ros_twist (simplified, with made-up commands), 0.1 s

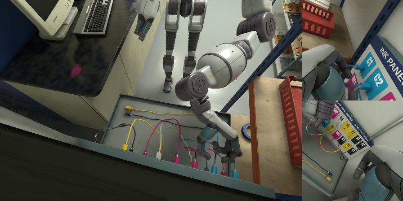R 517 -169 1137, 4 -31 -95, 99 -9 7, 16, tips 24 33 133, 25 84 136, 9 55 93. L 938 130 1001, 83 -7 -55, -3 -100 8, 17, tips 24 -32 133, 25 -84 136, 8 -54 94. Base. Camera 1015 -30 1539, -45 -14 -88, -15 99 -7

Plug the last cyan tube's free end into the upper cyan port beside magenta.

right_twist: {linear: {x: 0.000, y: 0.000, z: 0.000}, angular: {x: 0.00, y: 0.00, z: 0.00}}
right_gripper: {position: 0.016}
right_thumb: {thumb_x: 0.000, thumb_y: 0.000, thumb_z: 0.000}
right_index: {index_x: 0.000, index_y: 0.000, index_z: 0.000}
right_middle: {middle_x: 0.000, middle_y: 0.000, middle_z: 0.000}
left_twist: {linear: {x: -0.023, y: -0.010, z: 0.009}, angular: {x: 0.00, y: 0.00, z: 0.00}}
left_gripper: {position: 0.017}
left_thumb: {thumb_x: 0.000, thumb_y: 0.000, thumb_z: 0.000}
left_index: {index_x: 0.000, index_y: 0.000, index_z: 0.000}
left_middle: {middle_x: 0.000, middle_y: 0.000, middle_z: 0.000}
cmd_vel: {linear: {x: 0.000, y: 0.000}, angular: {z: 0.00}}
